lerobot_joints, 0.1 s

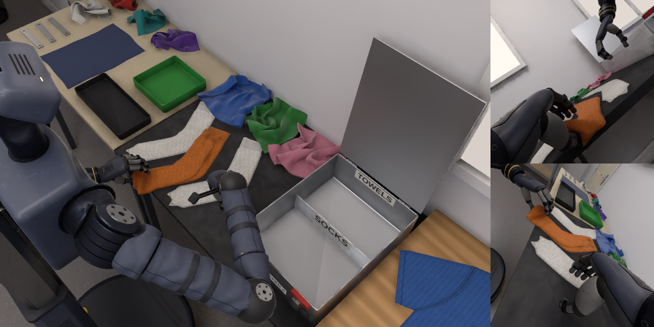R joints 43 52 -66 117 66 -53 -11, 423 -112 904, 0 0 -100, 36 93 0, 53, tips 15 13 124, 21 81 125, 4 81 125, -12 81 122, -27 82 109. L joints 4 60 -84 115 -91 -61 126, 324 169 831, 68 -26 -69, -64 25 -73, 35, tips 15 -20 124, 21 -72 126, 4 -70 125, -13 -72 122, -28 -62 109. Torso joints 763. Base. Camera -26 -738 2062, 41 46 -79, 73 -68 -1
{"right_j1.pos": 43.4, "right_j2.pos": 51.8, "right_j3.pos": -65.8, "right_j4.pos": 117.4, "right_j5.pos": 66.1, "right_j6.pos": -53.2, "right_j7.pos": -11.5, "right_grip.pos": 55, "right_thumb_x.pos": 15.1, "right_thumb_y.pos": 13.0, "right_thumb_z.pos": 124.3, "right_index_x.pos": 21.3, "right_index_y.pos": 80.6, "right_index_z.pos": 125.1, "right_middle_x.pos": 4.2, "right_middle_y.pos": 80.6, "right_middle_z.pos": 124.9, "right_ring_x.pos": -12.4, "right_ring_y.pos": 80.6, "right_ring_z.pos": 121.8, "right_little_x.pos": -27.2, "right_little_y.pos": 82.4, "right_little_z.pos": 108.7, "left_j1.pos": 3.8, "left_j2.pos": 59.6, "left_j3.pos": -83.5, "left_j4.pos": 114.5, "left_j5.pos": -91.4, "left_j6.pos": -61.3, "left_j7.pos": 125.5, "left_grip.pos": 37, "left_thumb_x.pos": 15.0, "left_thumb_y.pos": -20.3, "left_thumb_z.pos": 124.4, "left_index_x.pos": 20.8, "left_index_y.pos": -71.7, "left_index_z.pos": 125.5, "left_middle_x.pos": 3.8, "left_middle_y.pos": -69.9, "left_middle_z.pos": 125.3, "left_ring_x.pos": -12.6, "left_ring_y.pos": -71.7, "left_ring_z.pos": 121.9, "left_little_x.pos": -28.0, "left_little_y.pos": -62.5, "left_little_z.pos": 109.2, "t1.pos": 762.9, "forward.pos": 0.0, "left.pos": 0.0, "turn_left.pos": 0.0}

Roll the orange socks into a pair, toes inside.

{"right_j1.pos": 43.4, "right_j2.pos": 51.8, "right_j3.pos": -65.8, "right_j4.pos": 117.4, "right_j5.pos": 66.1, "right_j6.pos": -53.2, "right_j7.pos": -11.5, "right_grip.pos": 55, "right_thumb_x.pos": 15.2, "right_thumb_y.pos": 13.1, "right_thumb_z.pos": 124.3, "right_index_x.pos": 21.3, "right_index_y.pos": 80.7, "right_index_z.pos": 125.1, "right_middle_x.pos": 4.3, "right_middle_y.pos": 79.9, "right_middle_z.pos": 124.9, "right_ring_x.pos": -12.4, "right_ring_y.pos": 81.0, "right_ring_z.pos": 121.1, "right_little_x.pos": -27.1, "right_little_y.pos": 81.8, "right_little_z.pos": 109.2, "left_j1.pos": 3.8, "left_j2.pos": 60.1, "left_j3.pos": -83.3, "left_j4.pos": 115.6, "left_j5.pos": -89.0, "left_j6.pos": -59.9, "left_j7.pos": 123.9, "left_grip.pos": 27, "left_thumb_x.pos": 15.0, "left_thumb_y.pos": -25.4, "left_thumb_z.pos": 124.4, "left_index_x.pos": 20.8, "left_index_y.pos": -65.6, "left_index_z.pos": 125.5, "left_middle_x.pos": 3.8, "left_middle_y.pos": -64.9, "left_middle_z.pos": 125.3, "left_ring_x.pos": -12.6, "left_ring_y.pos": -65.8, "left_ring_z.pos": 121.9, "left_little_x.pos": -27.5, "left_little_y.pos": -57.5, "left_little_z.pos": 109.2, "t1.pos": 762.9, "forward.pos": 0.0, "left.pos": 0.0, "turn_left.pos": 0.0}
